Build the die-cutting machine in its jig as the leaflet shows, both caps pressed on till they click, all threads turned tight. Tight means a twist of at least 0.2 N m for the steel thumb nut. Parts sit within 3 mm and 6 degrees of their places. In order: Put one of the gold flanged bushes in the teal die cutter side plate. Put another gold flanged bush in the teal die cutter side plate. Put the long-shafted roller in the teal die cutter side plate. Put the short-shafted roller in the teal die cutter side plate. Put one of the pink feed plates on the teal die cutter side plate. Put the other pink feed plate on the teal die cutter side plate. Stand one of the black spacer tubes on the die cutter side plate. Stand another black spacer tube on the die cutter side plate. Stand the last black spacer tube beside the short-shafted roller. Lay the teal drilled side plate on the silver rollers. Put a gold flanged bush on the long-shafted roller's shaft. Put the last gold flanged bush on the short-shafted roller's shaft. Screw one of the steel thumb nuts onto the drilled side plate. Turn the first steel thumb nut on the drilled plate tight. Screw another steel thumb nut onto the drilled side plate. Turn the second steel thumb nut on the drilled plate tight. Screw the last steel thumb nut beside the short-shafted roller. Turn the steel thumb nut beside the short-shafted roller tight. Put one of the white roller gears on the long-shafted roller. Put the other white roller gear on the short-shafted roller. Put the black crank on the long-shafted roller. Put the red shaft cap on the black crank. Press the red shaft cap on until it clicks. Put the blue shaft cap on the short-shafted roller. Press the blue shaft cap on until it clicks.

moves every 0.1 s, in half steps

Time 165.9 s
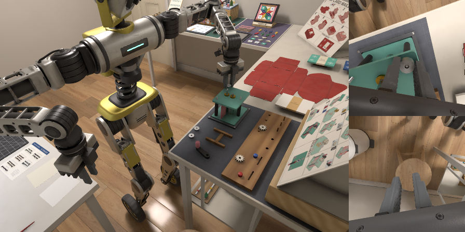C541 R429633337500600500526500596020e358577351 L553650468500600500597500525023e539579538

L500500500499604498500
L500500500499606498500
L500500500500606500500
L500500500500606500500
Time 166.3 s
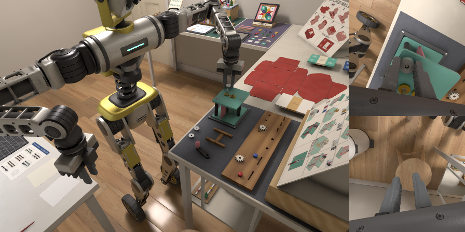C541 R429633337500600500526500596020e358577351 L553650468500600500586500449023e539579538

L500500500499606498500
L500500500499606498500
L500500500499604498500
L500500500499604498500
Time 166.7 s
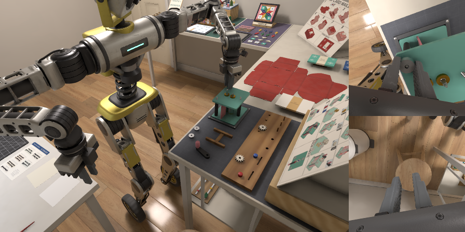C541 R429633337500600500526500596020e358577351 L553650468500600499525499403023e539578538

L500500500499606498500
L500500500500606500500
L500500500500606500500
L500500500499606498500
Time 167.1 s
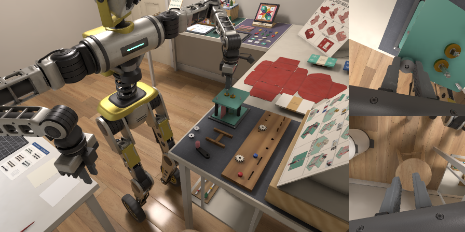C541 R429633337500600500526500596020e358577351 L553650468500600499449499414023e539578538

Re500498500 L500500500499604498500e500506500
L500500500502598499500
L500500500502562499500
L500500500500522500500
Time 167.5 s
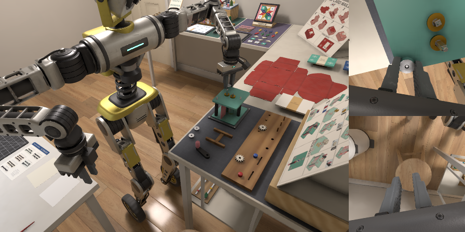C541 R429633338500600500526500596020e358577351 L553650468500600500407500462023e539578538

hold
hold
L500500500500498500510
L500500500500490500509
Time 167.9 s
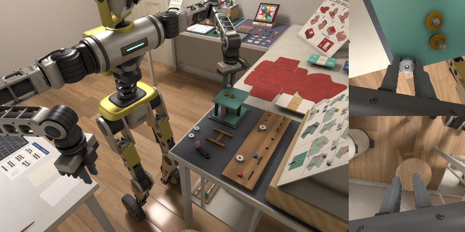C541 R429633337500600500526500596020e358577351 L553650468500600499407500463032e539578538

L500500500500454500500
L500500500500416500500
L500500500500396500500
L500500500500390500500
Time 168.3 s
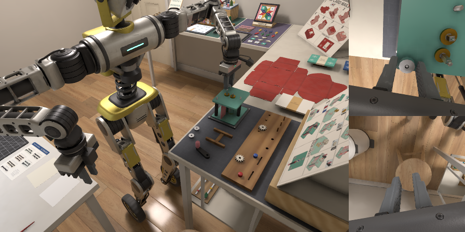C541 R429633337500600500526500596020e358577351 L553650469500600500438500421032e539578538

L500500500500388500500
L500500500500388500500
L500500500500390500500
L500500500498390501500
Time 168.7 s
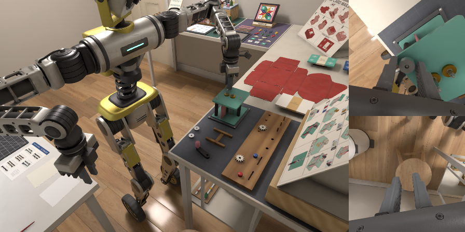C541 R429633337500600500526500596020e358577351 L553650468500600500516500401032e540578537

L500500500498388501500
L500500500501388502500e498506501
L500500500501390502500
L500500500500390500500
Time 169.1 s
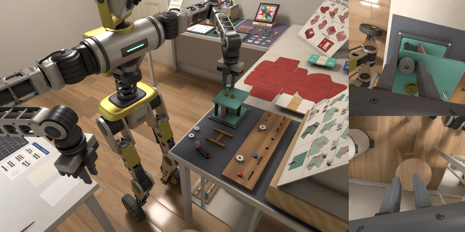C541 R429633337500600500526500596020e358578351 L553650468500600500584500445032e539579538

L500500500500388500500
L500500500500388500500
L500500500500390500500
L500500500500390500500
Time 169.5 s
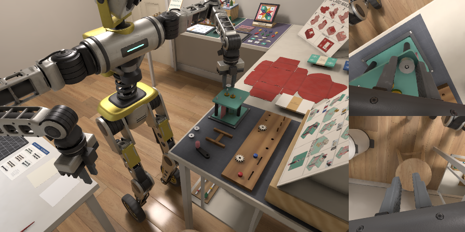C541 R429633337500600500526500596020e358578351 L553650468500600500597500524032e539578538

L500500500500388500500
L500500500500388500500
L500500500500390500500
L500500500500390500500
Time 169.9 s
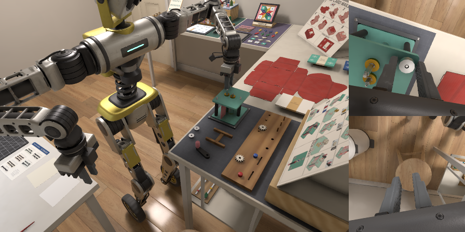C541 R429633337500600500526500596020e358578351 L553650468500600500548500588032e539578538

L500500500500388500500
L500500500500388500500
Re500498500 L500500500500390500500e499506502
L500500500500390500500
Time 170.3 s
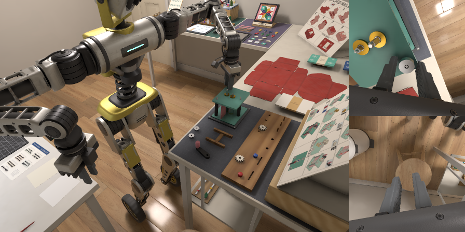C541 R429633337500600500526500596020e358578351 L553650469500600500468500595032e539579538

L500500500498388501500
L498502501501388502500
L500500500500388500500
L500500500500396500500
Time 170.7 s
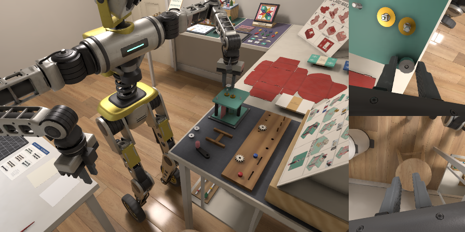C541 R429633337500600500526500596020e358578351 L553650468500600500408500540032e539579538

L500500500500436500500
L500500500500476500500
hold
hold
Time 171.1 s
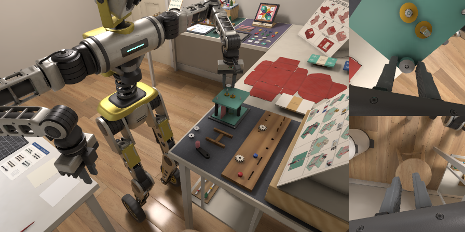C541 R429633337500600500526500596020e358578351 L553650469500600500401500511032e539579538

L500500500500548500469
L500500500500594500500
L500500500500610500500
L500500500500610500500
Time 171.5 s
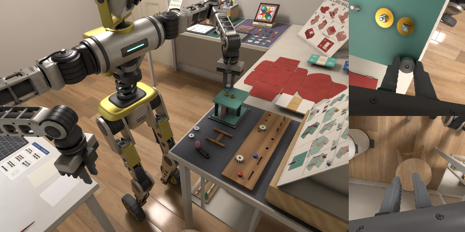C541 R429633337500600500526500596020e358578351 L553650469500600500421500561024e539578538

L500500500500612500500
L500500500500612500500
L500500500500612500500
L500500500499612498500
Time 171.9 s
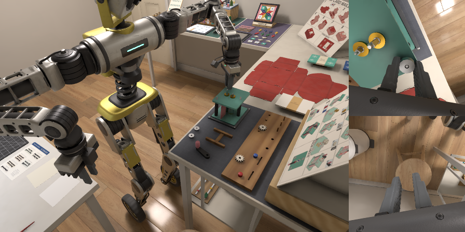C541 R429633337500600500526500596020e358578351 L553650468500600499492500600024e539578538

L500500500499610498500
L500500500500610500500
L500500500500612500500
L500500500500612500500
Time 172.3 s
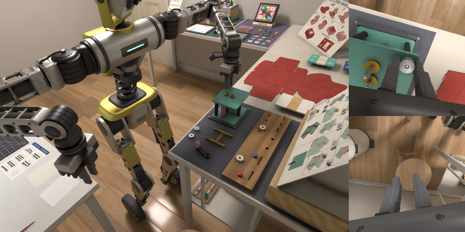C541 R429633337500600500526500596020e358578351 L553650468500600499568501574024e540578537

L500500500499612498500
L500500500499612498500
L500500500500612500500e500504500
L500500500502610499500
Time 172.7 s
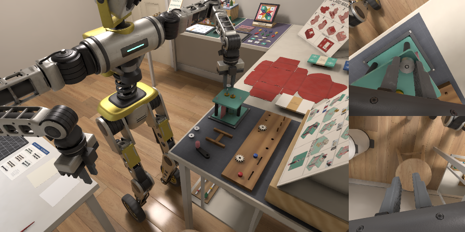C541 R429633337500600500526500596020e358578351 L553650468500600499600500500024e540578537

L500500500499610498500
L500500500500612500500
L501500502500612500500
L501500502500612500500
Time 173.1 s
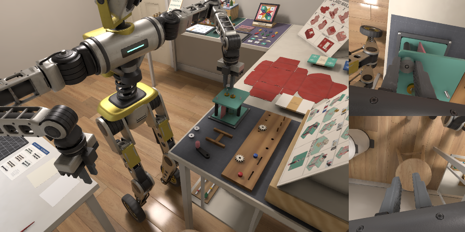C541 R429633337500600500526500596020e358578351 L553650468500600500575500433023e539578538

L501500502500612500500
L500500500499612498500
L500500500499610498500
L500500500499610498500
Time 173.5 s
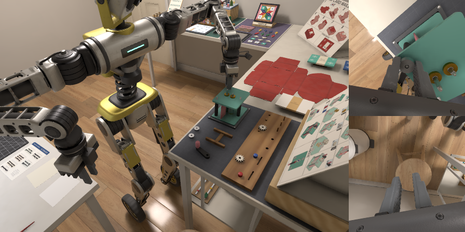C541 R429633337500600500526500596020e358578351 L553650468500600499491499400023e540578537

L500500500499612498500
Re500498500 L500500500500612500500e498506501
L500500500500612500500
L500500500499604498500
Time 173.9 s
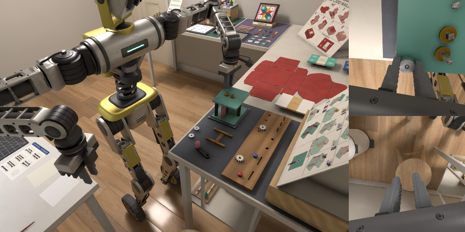C541 R429633337500600500526500596020e358578351 L553650469500600499427499431023e539578538

L500500500499566498500
hold
hold
L500500500500500500500
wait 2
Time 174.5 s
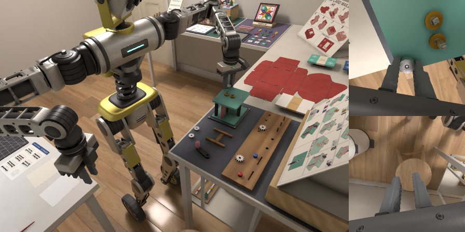C541 R429633337500600500526500596020e358578351 L553650469500600499406500465023e539578538

L500500500500498500510
L500500500500490500509
L500500500500454500500
L500500500500414500500
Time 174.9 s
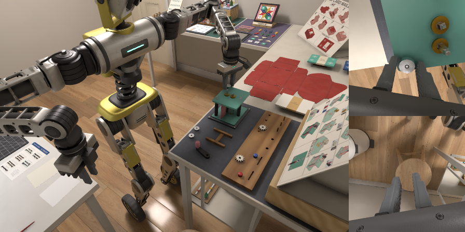C541 R429633337500600500526500596020e358578351 L553650469500600499417500444032e539578538

L500500500500394500500
L500500500500390500500
L500500500501390502500
L500500500501390502500
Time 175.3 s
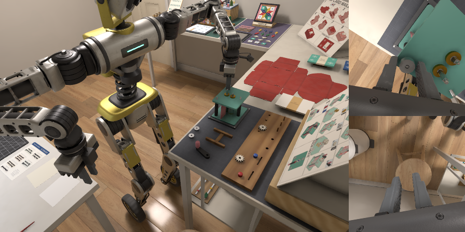C541 R429633337500600500526500596020e358578351 L553650469500600500474500403032e539578538

L500500500500388500500
L500500500500388500500
L500500500500388500500
L500500500500388500500
